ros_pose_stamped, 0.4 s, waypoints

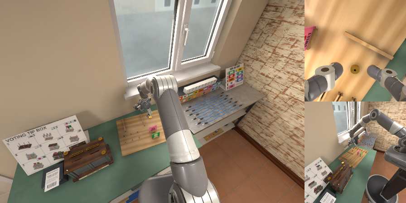R 715 97 139, 0 0 -100, 81 58 0, 38, tips 0 -32 176, 30 124 157, 0 30 178, -30 125 157. Base. Camera 21 144 963, 71 -11 -70, -15 -99 0
pose: {position: {x: 0.7147, y: 0.0972, z: 0.1388}, orientation: {x: 0.456, y: 0.890, z: 0.001, w: 0.000}}
gripper: {position: 0.0383}
thumb: {thumb_x: 0.0000, thumb_y: -0.0320, thumb_z: 0.1761}
index: {index_x: 0.0303, index_y: 0.1242, index_z: 0.1572}
middle: {middle_x: 0.0000, middle_y: 0.0295, middle_z: 0.1778}
ring: {ring_x: -0.0303, ring_y: 0.1249, ring_z: 0.1568}
base: {forward: 0.0000, left: 0.0000, turn_left: 0.000}

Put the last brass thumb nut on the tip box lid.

pose: {position: {x: 0.7520, y: 0.0508, z: 0.1213}, orientation: {x: 0.299, y: 0.954, z: 0.001, w: 0.001}}
gripper: {position: 0.0385}
thumb: {thumb_x: 0.0000, thumb_y: -0.0317, thumb_z: 0.1760}
index: {index_x: 0.0303, index_y: 0.1237, index_z: 0.1575}
middle: {middle_x: 0.0000, middle_y: 0.0303, middle_z: 0.1779}
ring: {ring_x: -0.0303, ring_y: 0.1246, ring_z: 0.1567}
